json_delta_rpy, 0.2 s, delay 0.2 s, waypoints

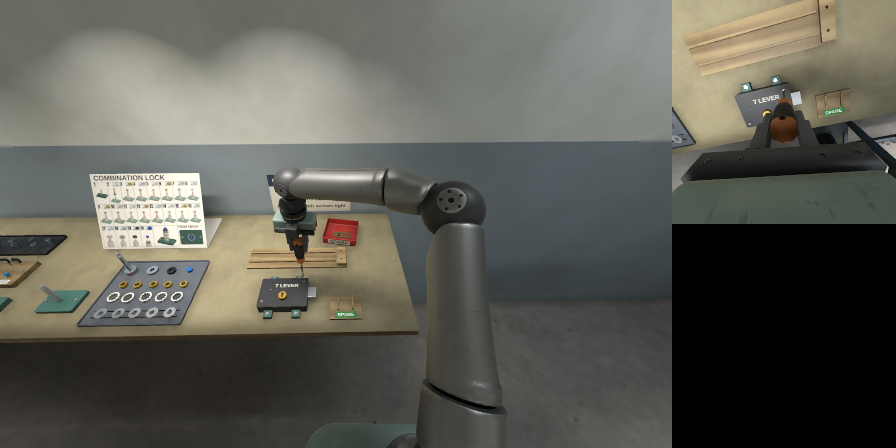R 539 268 210, 2 0 -100, -11 -99 0, 31. Camera 16 150 750, 76 1 -65, 1 -100 0

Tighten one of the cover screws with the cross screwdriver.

{"arm": {"position": {"x": 1.1, "y": 2.8, "z": -5.1}, "rotation": {"roll": -0.2, "pitch": -0.1, "yaw": -56.0}, "grip": 0.20}}
